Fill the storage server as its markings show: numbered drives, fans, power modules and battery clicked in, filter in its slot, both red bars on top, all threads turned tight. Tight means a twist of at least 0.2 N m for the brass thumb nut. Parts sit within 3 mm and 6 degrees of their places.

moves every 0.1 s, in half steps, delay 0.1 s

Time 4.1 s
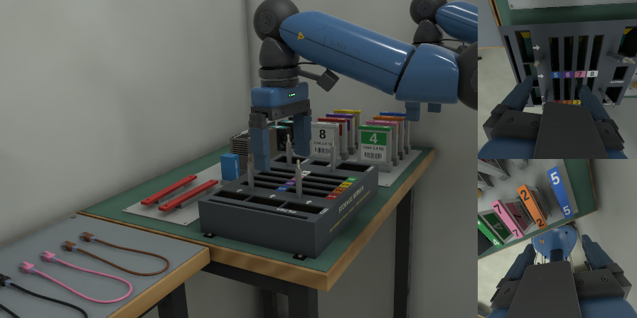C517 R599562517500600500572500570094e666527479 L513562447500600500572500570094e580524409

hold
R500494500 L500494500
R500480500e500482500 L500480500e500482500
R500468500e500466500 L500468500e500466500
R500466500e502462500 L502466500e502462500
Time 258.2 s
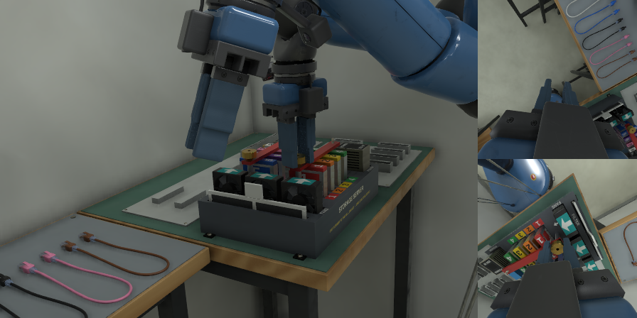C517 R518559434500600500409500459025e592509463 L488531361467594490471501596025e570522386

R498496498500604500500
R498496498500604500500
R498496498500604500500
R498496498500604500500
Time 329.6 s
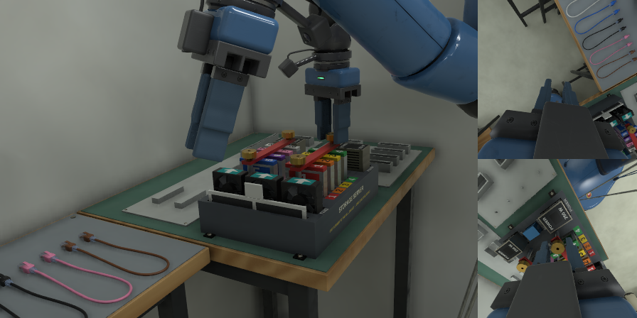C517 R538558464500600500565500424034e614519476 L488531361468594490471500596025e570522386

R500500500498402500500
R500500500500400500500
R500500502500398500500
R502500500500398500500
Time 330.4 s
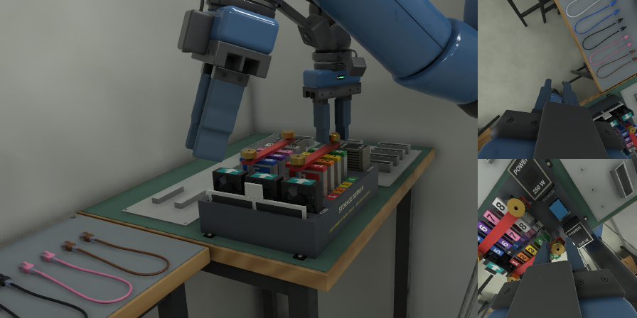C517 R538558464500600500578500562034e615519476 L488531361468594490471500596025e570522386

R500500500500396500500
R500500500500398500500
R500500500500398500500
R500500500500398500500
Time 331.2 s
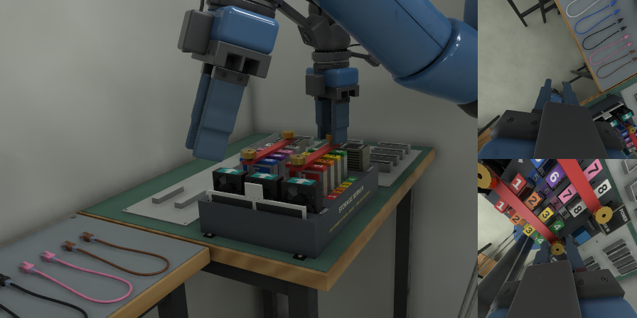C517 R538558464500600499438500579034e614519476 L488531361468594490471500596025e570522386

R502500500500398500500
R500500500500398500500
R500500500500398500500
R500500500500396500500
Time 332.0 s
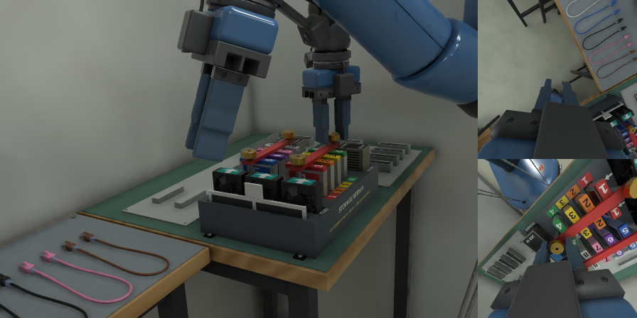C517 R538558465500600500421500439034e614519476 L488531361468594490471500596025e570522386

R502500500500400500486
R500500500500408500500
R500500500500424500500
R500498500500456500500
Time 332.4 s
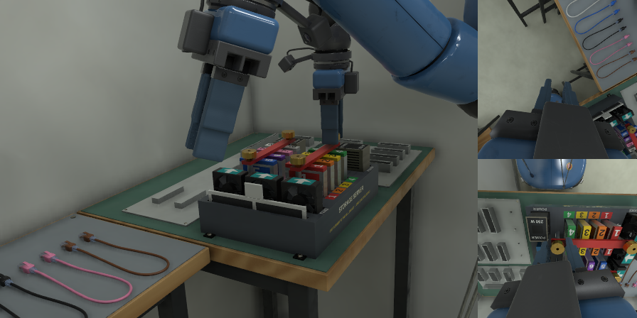C517 R538559465500600500477500403034e614519476 L488531361468594490471500596025e570522386

R500498500500484500500
R500500500
hold
hold
hold
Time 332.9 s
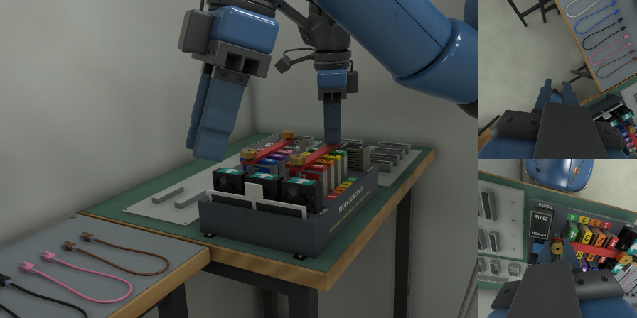C517 R538559465500600500484500401024e614519476 L488531361467594490471500596025e570522386

R500500500500534500500
R500500500500568500500
R500500500500586500500
R500500500500596500500
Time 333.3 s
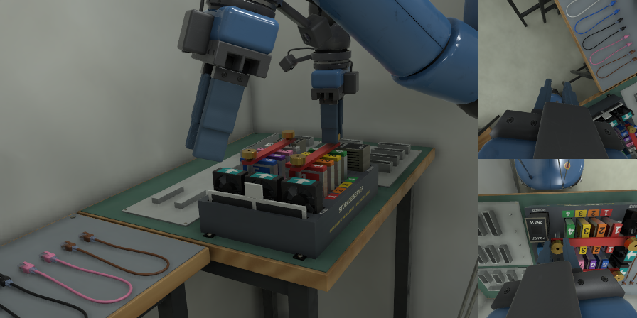C517 R538559465500600500444500417024e614519476 L488531361468594490471500596025e570522386

R500500498500602500500
R500500498500602500500
R500500498500602500500
R500500498500602500500
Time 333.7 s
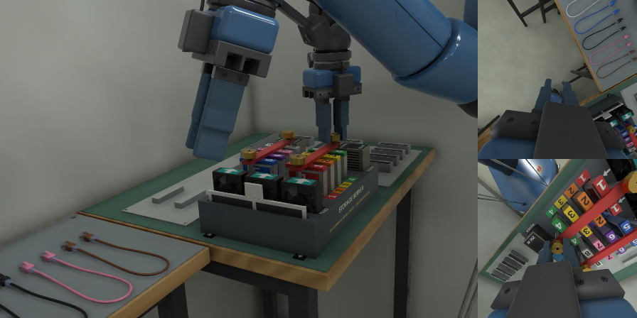C517 R538559465500600500402500479024e615519476 L488531361467594489471501596025e570522386

R500500498500602500500
R498500498500602500500
R498500498500602500500
R498500498500602500500
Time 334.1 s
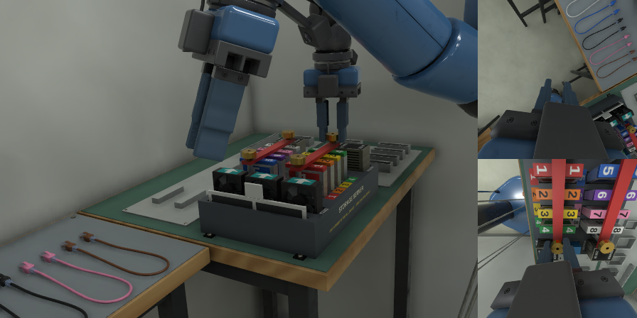C517 R538559465500600500416500554024e615519476 L488531361467594490471500596025e570522386

R498498498500602500500
R498498498500604500500
R498498498500604500500
R496498500500602500500
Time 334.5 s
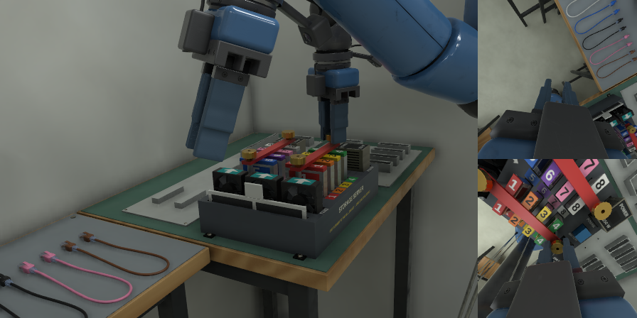C517 R538559465500600500479500598024e615519476 L488531361468594490471500596025e570522386

R496498500500602500500
R496498500500602500500
R496498500500602500500
R496498500500604502500
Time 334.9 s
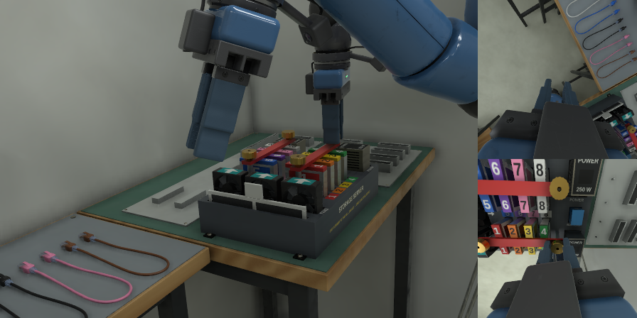C517 R538559464501600500553500585024e614519476 L488531361467594490471500596025e570522386

R496498500500602502500
R498498502500602500500
R498498502500604500500
R498498502502604500500
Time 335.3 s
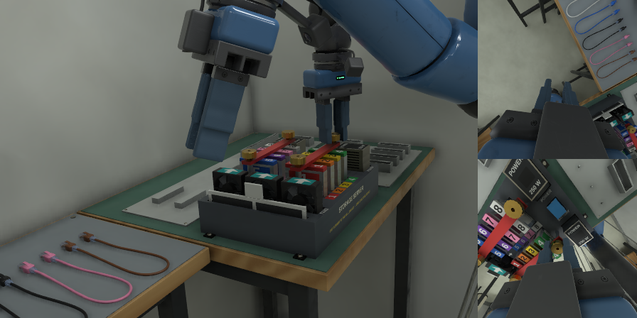C517 R538559464500600499597500522024e615519476 L488531360467594490471500596025e570522386

R498498502502602500500
R498498502502602500500
R498498502500602500500
R500498502500600500510
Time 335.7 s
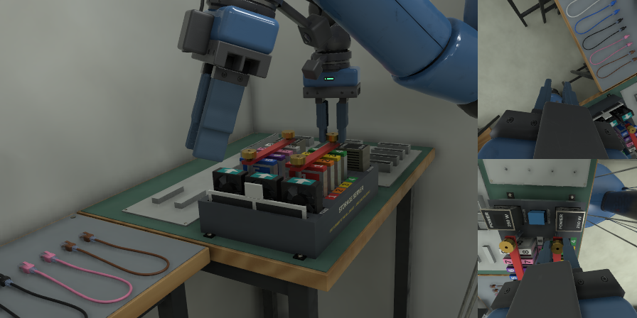C517 R538559464500600499585499448024e614519476 L488531361467594490471500596025e570522386

R500498502502592500500
R500498502502572500500
R500498500500512500500
R500500500500452500500
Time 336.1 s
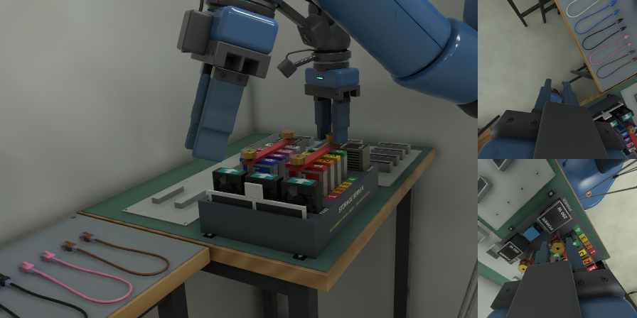C517 R538558464500600500554500416034e614519476 L488531361468594490471500596025e570522386

R500500500500418500500
R500500500500402500500
R500500500500398500500
R502500500500398500500
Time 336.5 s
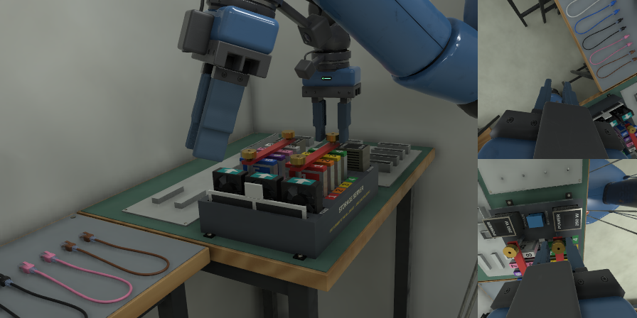C517 R538559465500600500595500470034e614519476 L488531361468594490471500596025e570522386

R502500500500398500500
R500498500500398500500
R500498500500398500500
R500500500500398500500
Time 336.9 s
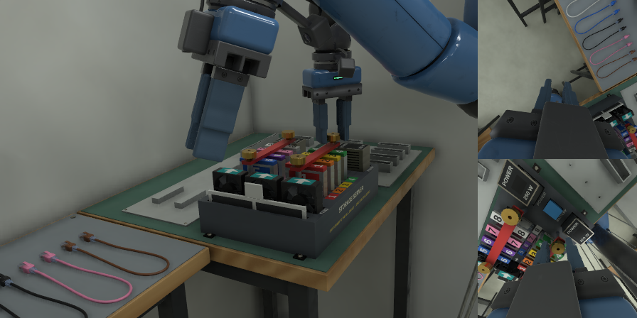C517 R538558465500600500589500546034e614519476 L488531361468594490471500596025e570522386

R500500500500398500500
R500500500500398500500
R500500500500398498500
R502500500500396498500
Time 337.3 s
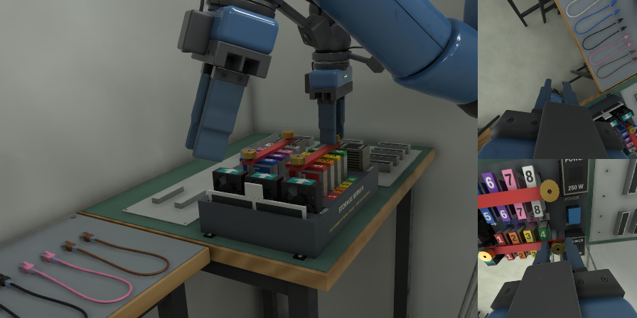C517 R538559465500600500531500595034e614519476 L488531361468594490471500596025e570522386

R500498500500398500500
R500500500500398500500
R500500500500398500500
R500500500500398500500
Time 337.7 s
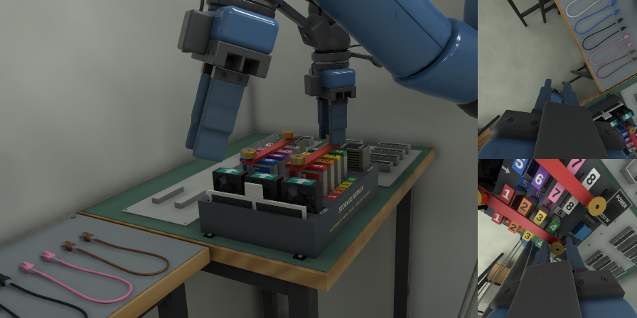C517 R538559465500600500455500589034e614519476 L488531361468594490471500596025e570522386

R502498500500398500500
R502500500500396500500
R500500500500396500500
R500500500500398500500
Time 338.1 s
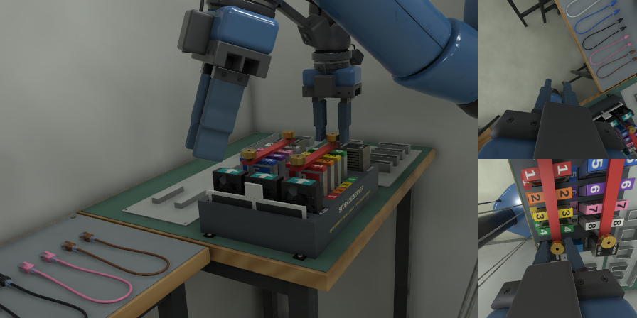C517 R538559465500600500405500531034e614519476 L488531361468594490471500596025e570522386

R500498500500398500500
R500500500500398500500
R500500500500398500500
R500500500500398500500
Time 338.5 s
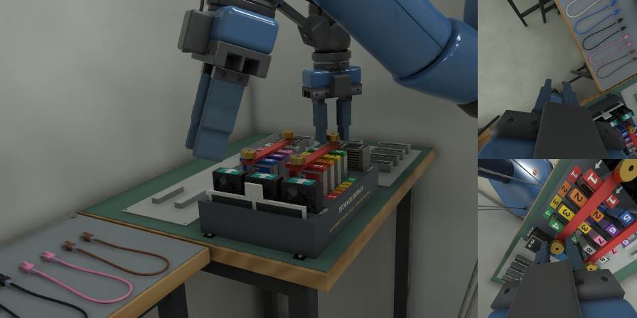C517 R538559465500600500410500456034e614519476 L488531361468594490471500596025e570522386

R500498500500398500500
R500498500500400500486
R500500500500408500500
R500500500500424500500
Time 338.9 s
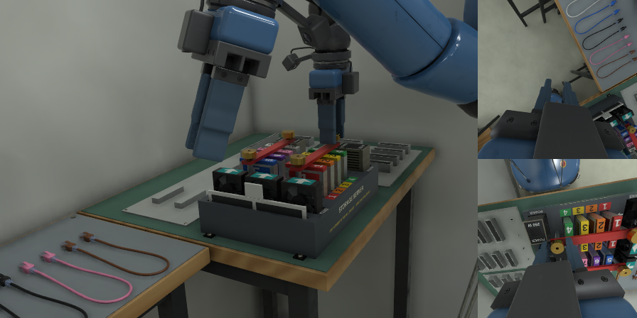C517 R538558465500600500464500407032e614519476 L488531361468594490471500596025e570522386

R502500500500456500500
R502500500500484500500
hold
hold
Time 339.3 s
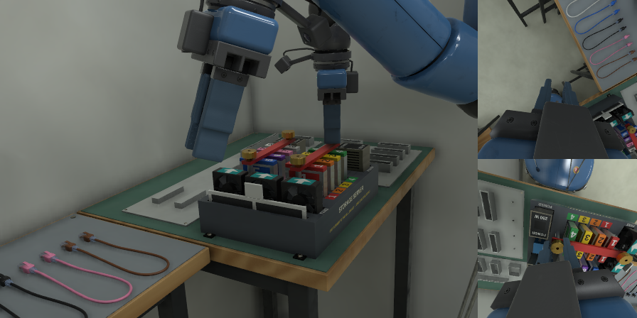C517 R538559465500600500483500401025e614519476 L488531361468594490471500596025e570522386

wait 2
R500500500500534500500
R500500500500568500500
R500500500500586500500
R500500498500596500500
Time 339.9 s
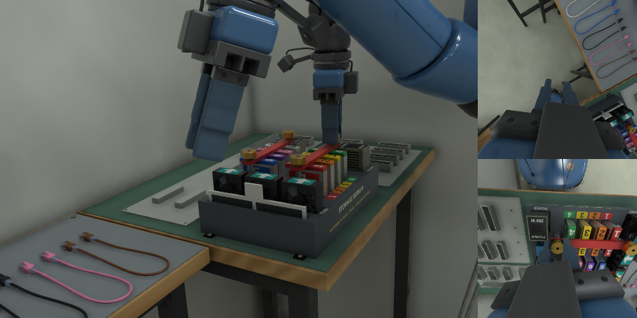C517 R538559465500600500452500412025e614519476 L488531361467594490471500596025e570522386

R500500498500602500500
R500500498500602500500
R500500498500602500500
R500500498500602500500
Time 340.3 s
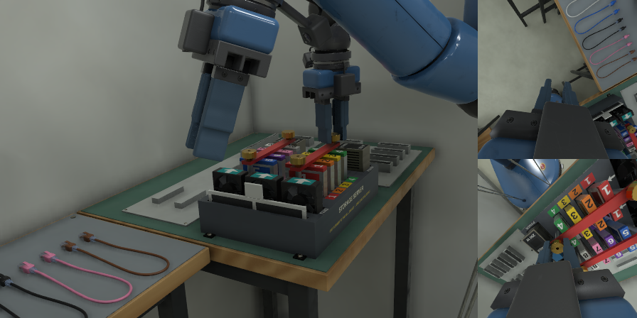C517 R538559465500600500405500470025e614519476 L488531361467594489471501596025e570522386

R500498498500602500500
R498498498500602500500
R498498498500602500500
R498498498500602502500
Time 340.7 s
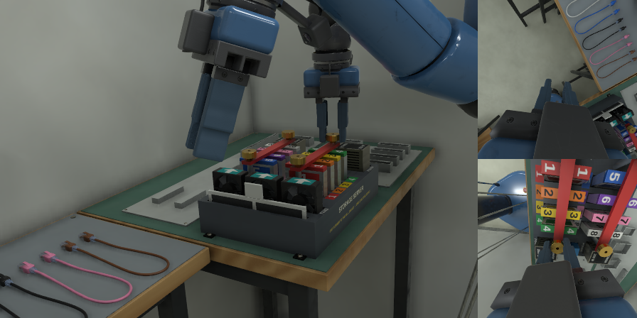C517 R538559465501600500411501546025e614519476 L488531361467594490471500596025e570522386

R498498498500604502500
R496498498500602500500
R496498498500602500500
R496498498500602502500
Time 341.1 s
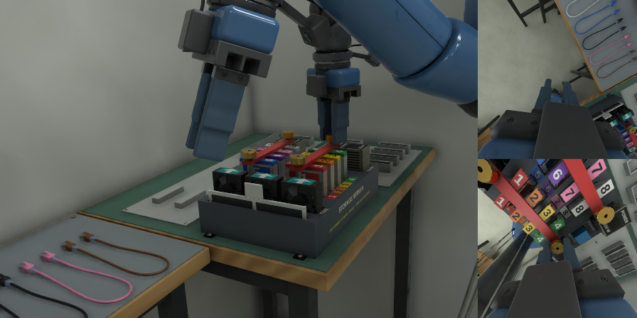C517 R538559465501600500469500595025e614519476 L488531361467594490471500596025e570522386

R496498500500602502500
R496498500500602500500
R496498500500604500500
R496498500502604500500
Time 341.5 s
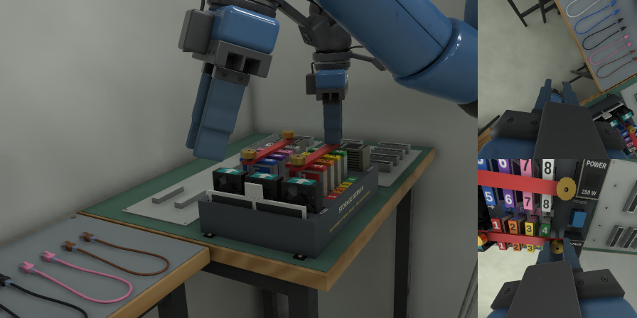C517 R538559464501600499545500589025e614519476 L488531360467594490471500596025e570522386

R496498502502602502500
R496498502502602502500
R498498502500602500500
R498498502500602500500
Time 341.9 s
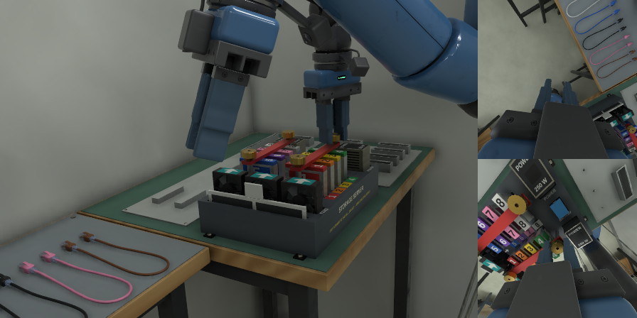C517 R538559464500600500595500532025e614519476 L488531360467594490471500596025e570522386

R498498502502604500500
R498498502502604500500
R498498502500602500500
R500498502500600502510
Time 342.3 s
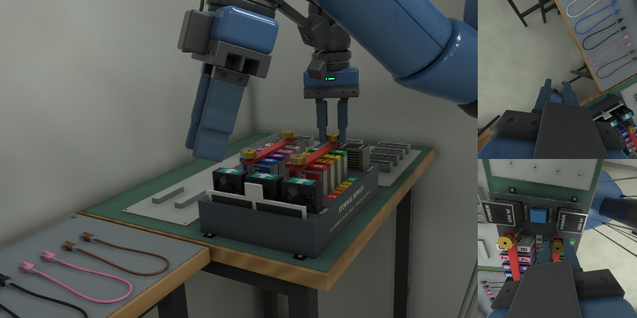C517 R538559464501600500590499456025e614519476 L488531361468594490471500596025e570522386

R500498502502592500509
R500498502500572500500
R500498502500512500500
R502500500500452500500
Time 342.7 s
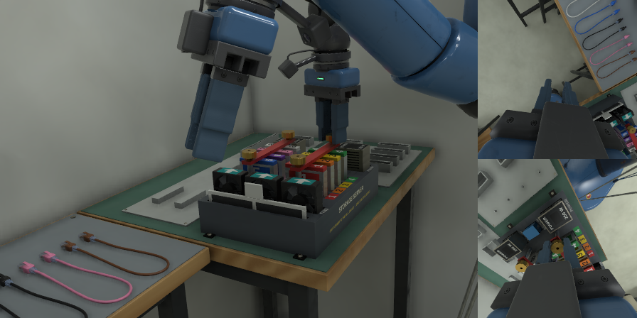C517 R538559465500600499551500414034e614519476 L488531361468594490471500596025e570522386

R500500500500418500500
R500500500500402500500
R500500500500398500500
R500500500500398500500
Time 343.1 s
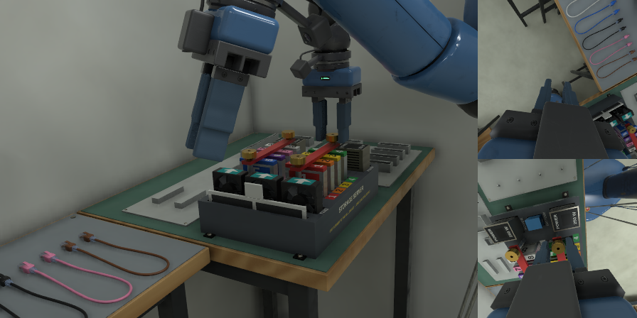C517 R538559465500600500592500461034e614519476 L488531361468594490471500596025e570522386

R500498500500398500500
R500498500500398500500
R502500500500398500500
R502500500500396500500
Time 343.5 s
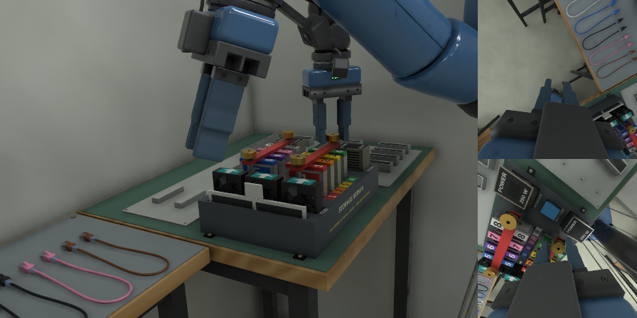C517 R538558465500600500593500537034e614519476 L488531361468594490471500596025e570522386

R500500500500396500500
R500500500500398500500
R500500500500398500500
R500498500500398500500
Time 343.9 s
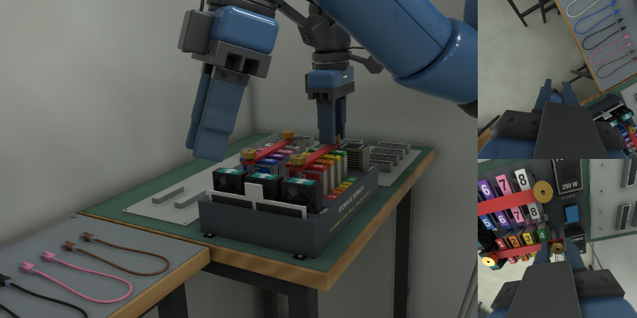C517 R538559465500600500540500592034e615519476 L488531361468594490471500596025e570522386

R500498500500398500500
R500500500500398500500
R500500500500398500500
R500500500500398500500
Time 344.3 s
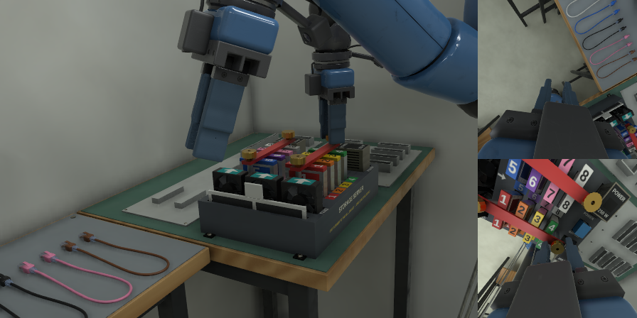C517 R538559465500600500464500593034e615519476 L488531361468594490471500596025e570522386

R500500500500398500500
R500500500500398500500
R500498500500398500500
R500498500500398500500
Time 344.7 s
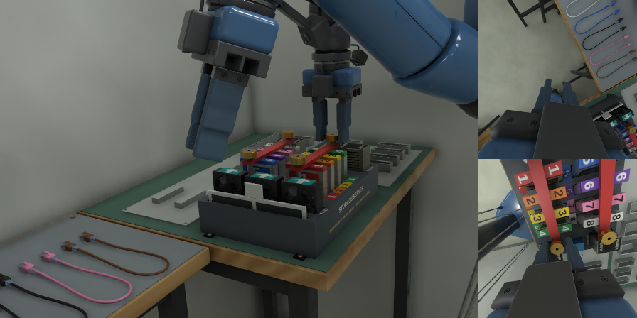C517 R538559465500600500409500541034e614519476 L488531361468594490471500596025e570522386

R502500500500398500500
R502500500500398500500
R500500500500398500500
R500500500500398500500
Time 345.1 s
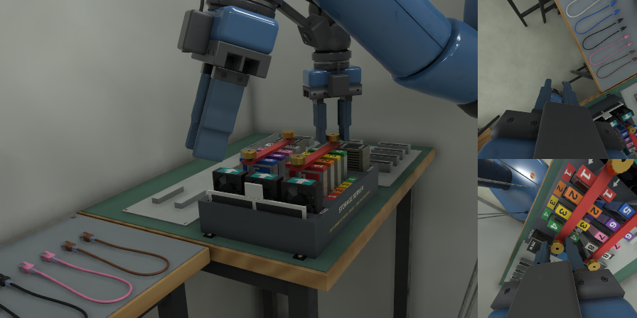C517 R538559465500600500406500465034e614519476 L488531361468594490471500596025e570522386

R500500500500396500500
R500500500500398500486
R500498500500408500500
R500498500500424500500
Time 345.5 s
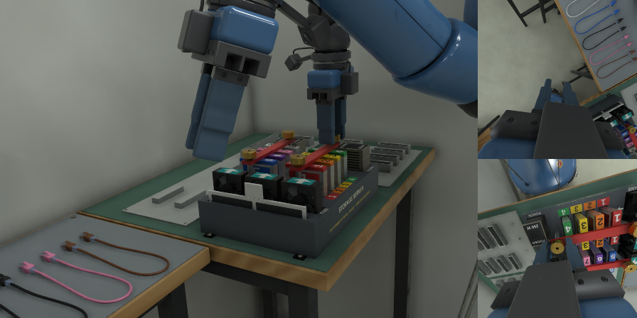C517 R538559465500600500457500410034e614519476 L488531361468594490471500596025e570522386

R500500500500456500500
R502500500500486500500
hold
R502500500500500500500
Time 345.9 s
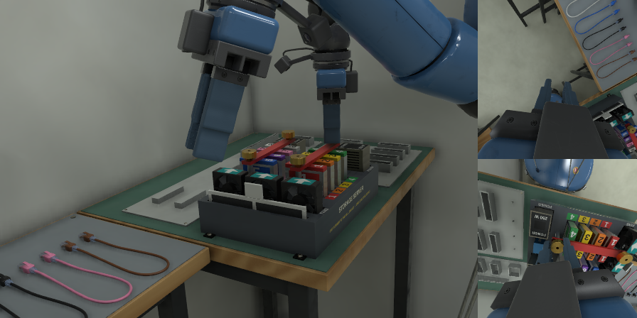C517 R538558465500600500483500401025e614519476 L488531361468594490471500596025e570522386

hold
hold
R502500500500534500500
R502500500500572500500
R502500500500594500500
